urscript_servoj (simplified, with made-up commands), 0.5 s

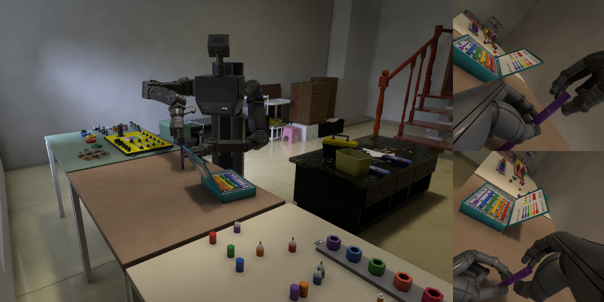R joints 94 19 -97 80 66 -52 47, 636 16 134, 7 5 -100, 90 42 9, 26, tips 13 20 104, 20 58 105, 5 59 105, -8 34 55, -18 33 49. L joints 30 18 -52 91 -52 -42 172, 633 23 77, 72 -69 1, -69 -72 -4, 7, tips 12 -28 105, 19 -47 106, 5 -47 105, -9 -36 47, -18 -35 43. Torso joints 608. Base. Camera 1815 609 517, -90 -29 -31, -31 95 0
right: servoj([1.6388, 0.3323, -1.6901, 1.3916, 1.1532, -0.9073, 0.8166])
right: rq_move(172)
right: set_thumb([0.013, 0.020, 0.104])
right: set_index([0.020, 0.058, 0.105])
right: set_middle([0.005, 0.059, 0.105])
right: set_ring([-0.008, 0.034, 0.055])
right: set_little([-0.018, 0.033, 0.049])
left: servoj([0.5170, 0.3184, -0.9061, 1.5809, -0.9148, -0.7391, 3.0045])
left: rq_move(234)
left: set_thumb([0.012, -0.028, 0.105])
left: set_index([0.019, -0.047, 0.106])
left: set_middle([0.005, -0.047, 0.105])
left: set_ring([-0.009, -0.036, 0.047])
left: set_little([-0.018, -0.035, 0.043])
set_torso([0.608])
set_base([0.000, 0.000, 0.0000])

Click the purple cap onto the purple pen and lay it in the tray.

right: servoj([1.6748, 0.3077, -1.6573, 1.3375, 1.2397, -0.9604, 0.7426])
right: rq_move(171)
right: set_index([0.020, 0.059, 0.105])
right: set_ring([-0.008, 0.033, 0.056])
right: set_little([-0.018, 0.033, 0.050])
left: rq_move(255)
left: set_thumb([0.013, -0.044, 0.100])
left: set_index([0.018, -0.040, 0.103])
left: set_middle([0.004, -0.039, 0.102])
left: set_ring([-0.009, -0.035, 0.047])
set_base([0.000, 0.000, -0.0001])
